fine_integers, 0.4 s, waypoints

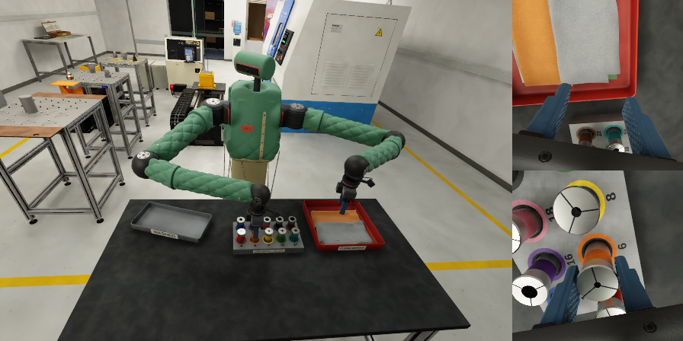R 731 -2 939, -1 0 -100, 100 0 -1, 37. L 687 368 1057, 0 0 -100, 97 -26 1, 56. Base. Camera 1454 -87 1747, -83 8 -56, 4 100 7
73060,-214,93930,-22216,-22194,117,3651,68711,36767,105735,24922,19063,51,5596,0,0,0

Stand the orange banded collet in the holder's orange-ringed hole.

73050,-222,92680,-22220,-22193,102,2672,68702,36785,105670,24930,19068,65,5597,-2,-7,-8
